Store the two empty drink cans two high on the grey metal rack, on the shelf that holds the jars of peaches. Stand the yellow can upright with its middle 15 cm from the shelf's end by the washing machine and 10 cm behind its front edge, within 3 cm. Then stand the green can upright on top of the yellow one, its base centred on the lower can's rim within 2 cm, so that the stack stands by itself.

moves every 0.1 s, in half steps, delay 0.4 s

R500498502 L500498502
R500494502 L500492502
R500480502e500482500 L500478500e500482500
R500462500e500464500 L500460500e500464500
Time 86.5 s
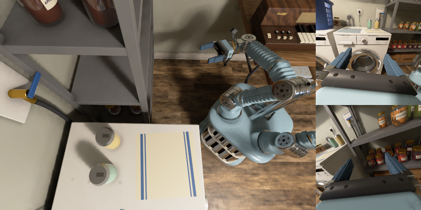C568 R560662388404507474475519595094e639643328 L652655214401507514515514598094e724643284

R500446500e500452498 L500446502e500452500
R500444500e502454498 L500442502e500452502
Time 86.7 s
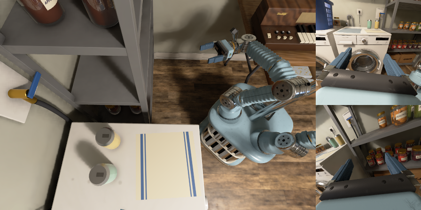C568 R560662388404507474475519595094e639643328 L652655214401507514515513598094e724643284

R498446502e500454500 L498446502e500454500
R498452502e500454502 L498450500e500454500
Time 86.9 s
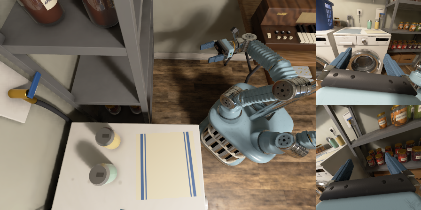C568 R560661388404507474475519595094e639642328 L653653214401507514515513598094e724642284

R498452502e500454500 L500452500e500454500
R500460502e500454500 L500458500e500454500
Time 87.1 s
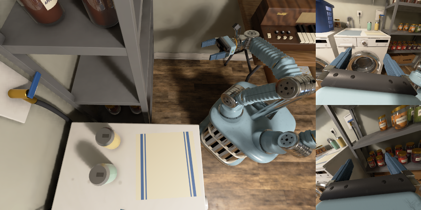C568 R560654387404507474475519595094e639637328 L653647214401507514515513598094e724637284

R500474500e498462502 L500474502e500462500
hold
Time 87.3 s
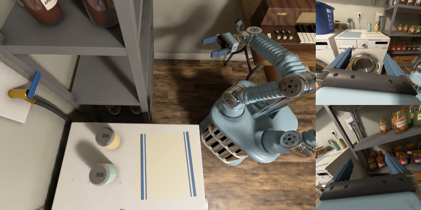C568 R560649388404507474475519595094e639633328 L652642214401507514515513598094e724633284

hold
R500498502
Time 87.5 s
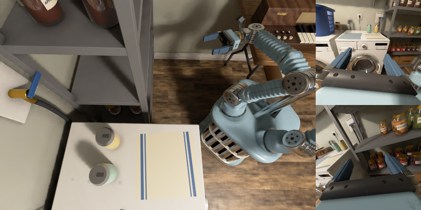C568 R560645388404507474475519595094e639628328 L653637214401507514515514598094e724628284

hold
hold
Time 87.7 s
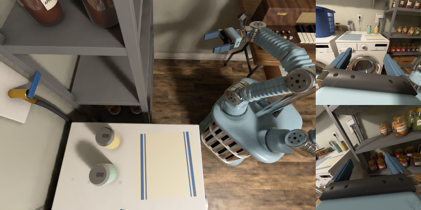C568 R560643387404507474475519595094e639624328 L652635214401507514515514598094e724624284

hold
R496494500500498500500
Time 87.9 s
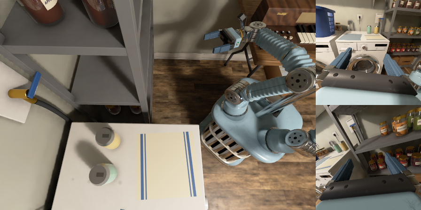C568 R560643387404507474475519595094e639623328 L652636214401506514515513598094e724624284

R488486497504496502500
R477474490508492503500e511498513
R466460480511486507500e520498521
R456442469515480511500e524498530
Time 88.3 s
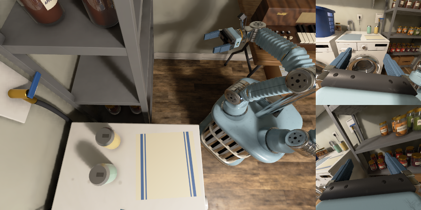C568 R560643387404507474475519595094e639623328 L652635214401507514515514598094e724624284

R445428456517476515500e523498538
R439408436520472521500e527498544
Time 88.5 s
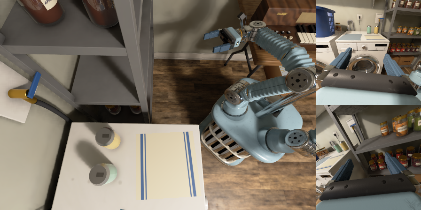C568 R559642387404507473474518595094e639623329 L652635214401507514515514598094e724624284

R441390414520468529500e530498550
R450372391519464535500e530500558
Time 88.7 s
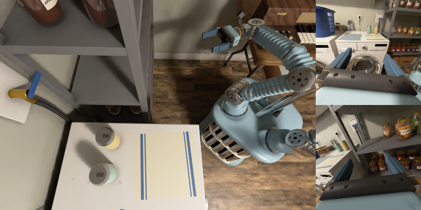C568 R556638385405506469470514594094e640623330 L652635214401506514515514598094e724624284

R463358376513462539500e531502566
R479356379501468542500e533506572
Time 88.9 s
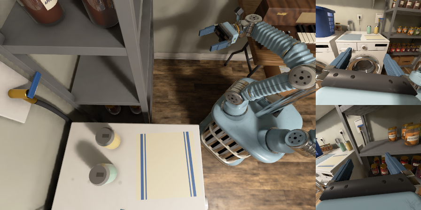C568 R551632381408504462462507592094e642623334 L652635214401506514515514598094e724624284

R489368407483482537500e540510575
R490396445462498525500e544516579
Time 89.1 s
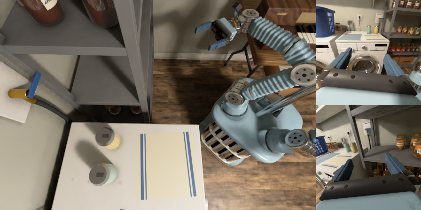C568 R545622374412500452452497588094e645622339 L652635214401506514515514598094e724624284

R486430479449508510500e544524585
R484462497444510496500e541528591
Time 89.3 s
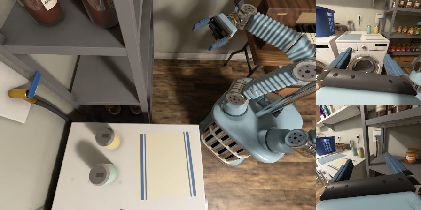C568 R541609362420493441442486580094e648622345 L652635214401506514515514598094e724624284

R482490501443510482500e533532596
R484516497446508470500e525534598
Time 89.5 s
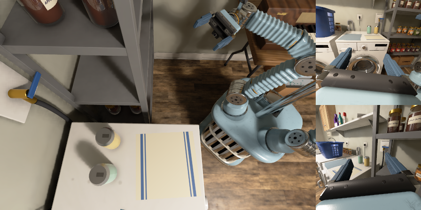C568 R539596351426480435438481576094e651623352 L652635214401507514515514598094e724624284

R485542485455506461500e513536597
R484562471473504458500e497532590
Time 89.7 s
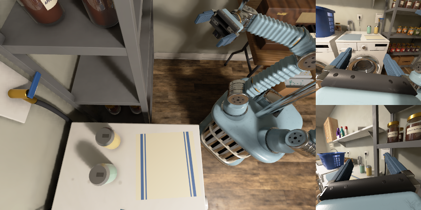C568 R538588348426467441440491580094e655625360 L652635214401507514515513598094e724624284

R483574455493506456500e480522580
R484580443513508457500e467512567
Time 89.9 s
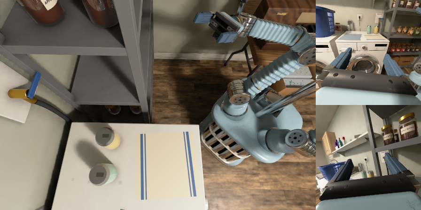C568 R536586348424461448442504581094e658628369 L652635214401507514515514598094e724624284

R491582434531506460500e456504553
R499578434539504465500
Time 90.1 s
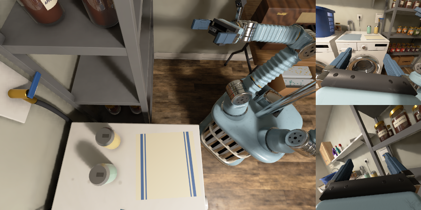C568 R535590347417462458446529579094e660631379 L653635214401507514515514598094e724624284

R513576435544498469500
R524570442544496473500
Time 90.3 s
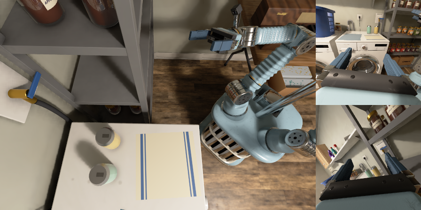C568 R533597343412473461452540579094e659634387 L652635214401507514515514598094e724624284

R532564451544492475500e458498525
R535556457540492477500e463496517
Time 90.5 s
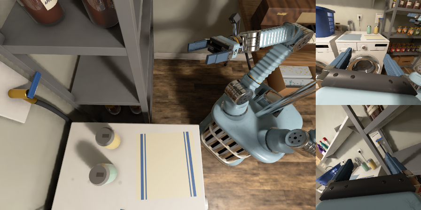C568 R532605337408488461460539583094e655634391 L652635214401507514515514598094e724624284

R535548465537492481500
R534540473529492486500
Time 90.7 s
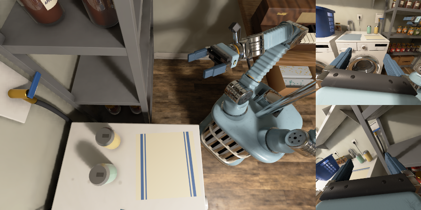C568 R533613330408504461464530588094e650634395 L652635214401507514515514598094e724624284

R531530482523492488500
R521520488517494491500
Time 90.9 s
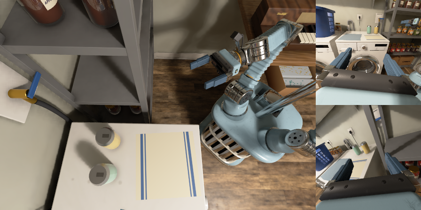C568 R536619325410517460464519591094e646634398 L652635214401507514515514598094e724624284

R514512493512496493500
hold
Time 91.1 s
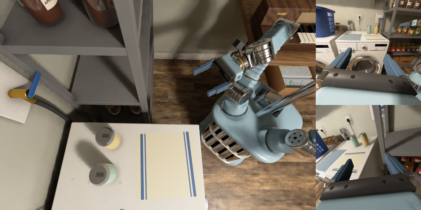C568 R539623322412526461463512592094e643633399 L652635214401507514515514598094e724624284

hold
hold
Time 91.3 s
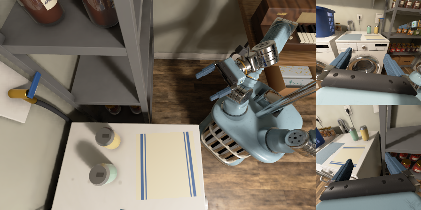C568 R542627319414533461461505592094e642633400 L652635214401507514515514598094e724624284

hold
hold
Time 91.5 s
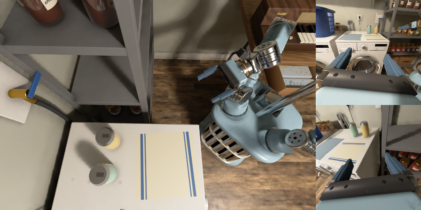C568 R544629318416538462459501591094e640633400 L652635214401507514515514598094e724624284

R500496502
hold
hold
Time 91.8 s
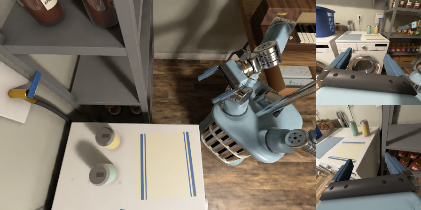C568 R544630318416539462458500591094e640633400 L652635214401507514515514598094e724624284

hold
R483500491
R464502479502500498500
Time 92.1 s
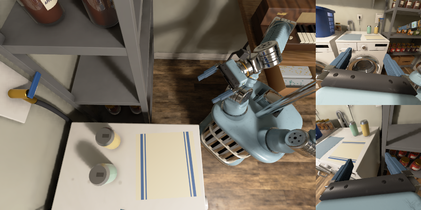C568 R545629318416539462459500591094e640633400 L652635214401507514515514598094e724624284

R439504464504502496500
R426504455502504496500
R414506448502504494500
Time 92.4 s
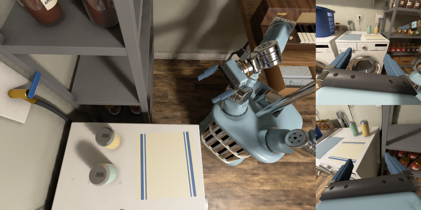C568 R545629318416539462459500591094e640633400 L652635214401507514515514598094e724624284

R408508447502504496500
R404508445502504496500
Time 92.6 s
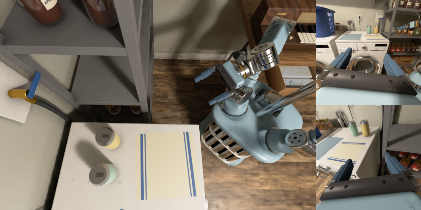C568 R541630316417540462459500591094e638631398 L653635214401507514515514598094e724624284

R404510447502504496500
R404510449
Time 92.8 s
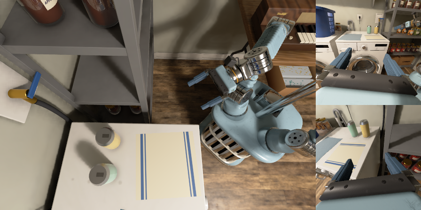C568 R533631311417542464460500592094e632627393 L652635214401507514515514598094e724624284

R404510451502502498500
R402510451
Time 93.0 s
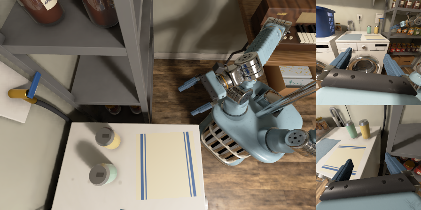C568 R523632306417544465461500592094e624624387 L652635214401507514515514598094e724624284

R402512451500502498500
R400514455500502500500
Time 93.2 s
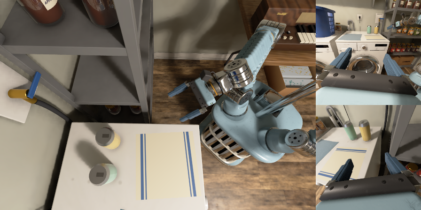C568 R514633300418547467463500593094e615621381 L652635214401507514515513598094e724624284

R403514457500502500500
R405514461
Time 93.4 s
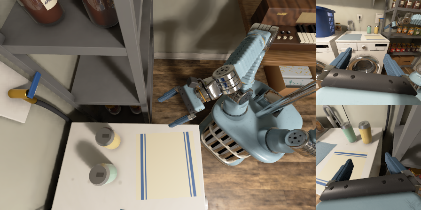C568 R504634295418548468463500593094e605621376 L652635214401507514515514598094e724624284

R413512464
R424510472
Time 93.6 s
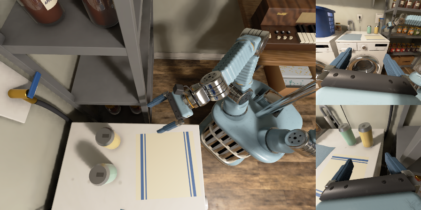C568 R494636290419549468464500593094e596622370 L652635214401507514515513598094e724624284

R438508479
R455504483
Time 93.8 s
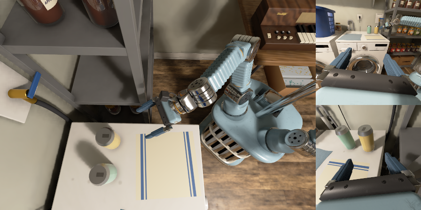C568 R487638287419549469464500593094e587624364 L652635214401507514515513598094e724624284

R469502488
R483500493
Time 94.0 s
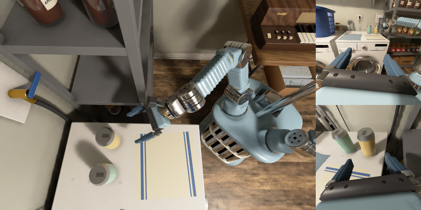C568 R476640283419549469464500593094e579627359 L652635214401507514515514598094e724624284

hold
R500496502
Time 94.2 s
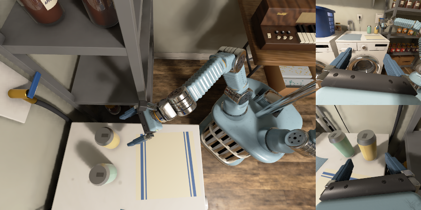C568 R471641281419549469464500593094e574630355 L652635214401507514515514598094e724624284

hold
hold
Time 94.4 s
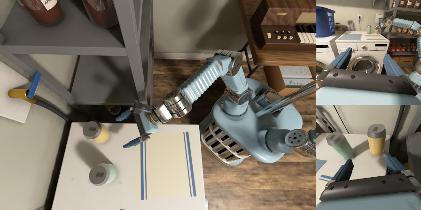C568 R467642279419549469464500593094e571631352 L652635214401507514515514598094e724624284

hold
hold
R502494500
